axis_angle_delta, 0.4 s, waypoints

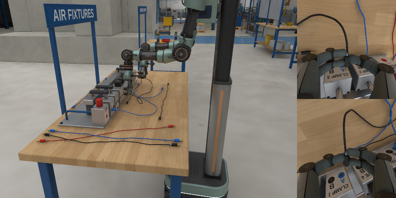R 453 -144 77, 5 29 -96, 17 94 30, 4, tips 0 -12 129, 12 8 130, -12 10 130. L 444 270 95, -2 25 -97, -7 97 25, 4, tips 0 12 129, 12 -8 131, -12 -10 131. Base. Camera 26 1522 584, 21 -91 -37, -98 -22 -1

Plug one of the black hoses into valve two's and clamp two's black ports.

right position: 0.0 -0.2 0.0; rotation: 0.99 -0.09 -0.06 0.1; gripper: 0.0; thumb: 0.0 2.4 -2.0; index: 0.0 -2.0 -1.5; middle: 0.0 -2.3 -1.5
left position: 0.0 -0.2 0.1; rotation: 1.00 -0.04 0.05 0.1; gripper: 0.0; thumb: 0.0 -2.5 -2.1; index: 0.0 2.2 -1.5; middle: 0.0 2.3 -1.6
base: 0.0 1.7 4.0
